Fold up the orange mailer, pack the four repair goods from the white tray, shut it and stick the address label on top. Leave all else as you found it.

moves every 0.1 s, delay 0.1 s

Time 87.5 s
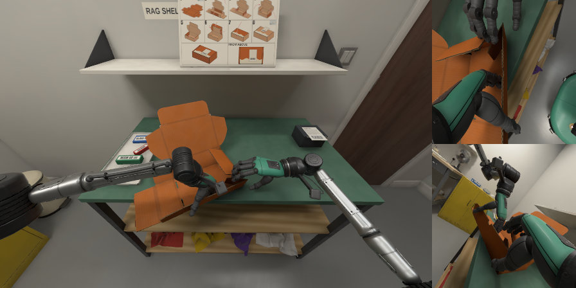C539 R526608327438578504422438503071t515504624i521589626m505591626r487595620l472591608e595594249 L489618315482595475447470421096t516512623i520393624m507409626r488393621l472395602e403561281 E500533

Rm496505499r500493503 Li502502501m501495501
Rr500492503 Lt498499500i502503501m501492500
Rm496504498r500491503 Lm501489500
Rm496503498r500490503 Lm500486499
Rr500489503 Lt498499500i503505502m500484499
Rr501488503 Lt498499500i503506502m499482498
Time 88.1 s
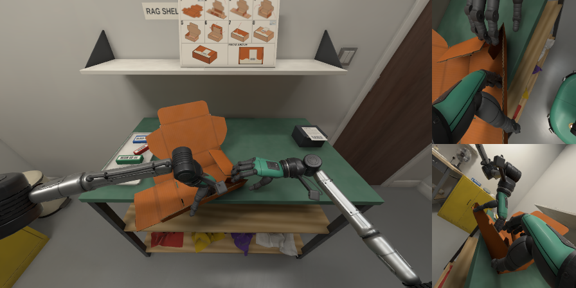C539 R526608327438578504422438503071t515504624i521589626m505591626r487595621l472591608e595594249 L489617315482595475448469421096t516511623i520391623m507407626r488393621l472395602e403561281 E500533

Rm496503497r501487503 Lt498499500m499480498
Rr501487503 Li502506502m498478497
Rm495503497r501486503 Lt498499500i501506502m497477497
Rm495503497r501485503 Lt499498500m497476497
Rr501484503 Lm497476496
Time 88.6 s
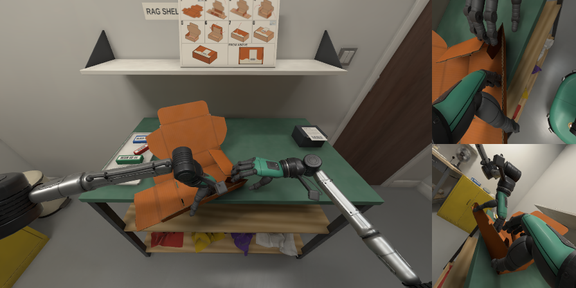C539 R526608327438578505422438503071t515504624i521589626m505590626r487594621l472591608e595594249 L489617315482595475447469421096t514510623i523395624m505402625r488393621l472395602e403561282 E500533

Rr501483503 Li499499500m498475496
Rm496502497 Lt501502500i499497499m498475495
Rm496503496r502482503 Lt501503500i499497499m498476495
Rm496503496r502482503 Lt501503500m498477495
Rr502481503 Lt500502500
